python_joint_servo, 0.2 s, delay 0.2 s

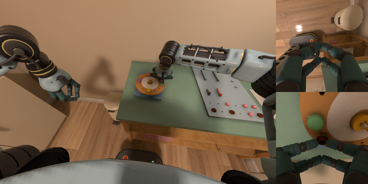R joints 102 27 -104 93 78 -74 -16, 568 -89 53, 38 -4 -92, 11 99 0, 12, tips 19 -14 109, 19 14 109, -19 5 108, -19 -6 108. L joints 114 90 -93 134 -75 104 36, 323 316 126, 0 -1 -100, 98 -17 1, 0, tips 18 5 130, 19 -8 130, -19 -8 130, -19 6 130. Torso joints 563. Base. Camera 127 9 455, 60 6 -80, 11 -99 0
right.servo_j([1.782, 0.479, -1.814, 1.625, 1.364, -1.295, -0.272])
right.gripper.move(0.012)
right.move_thumb(0.019, -0.014, 0.109)
right.move_index(0.019, 0.014, 0.109)
right.move_middle(-0.019, 0.005, 0.108)
right.move_ring(-0.019, -0.006, 0.108)
left.servo_j([1.997, 1.564, -1.627, 2.337, -1.303, 1.820, 0.634])
left.gripper.move(0.000)
left.move_thumb(0.018, 0.005, 0.130)
left.move_index(0.019, -0.008, 0.130)
left.move_middle(-0.019, -0.008, 0.130)
left.move_ring(-0.019, 0.006, 0.130)
torso.move(0.563)
base.move(0.000, 0.000, 0.000)

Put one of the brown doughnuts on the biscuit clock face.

right.servo_j([1.788, 0.474, -1.842, 1.626, 1.366, -1.271, -0.263])
right.gripper.move(0.000)
right.move_thumb(0.019, -0.007, 0.104)
right.move_index(0.019, 0.002, 0.100)
right.move_middle(-0.019, -0.003, 0.101)
right.move_ring(-0.019, 0.003, 0.101)
left.servo_j([1.996, 1.563, -1.628, 2.337, -1.304, 1.820, 0.635])
left.move_thumb(0.018, 0.002, 0.129)
left.move_index(0.019, -0.005, 0.129)
left.move_middle(-0.019, -0.004, 0.129)
left.move_ring(-0.019, 0.002, 0.129)
base.move(0.000, 0.000, -0.001)
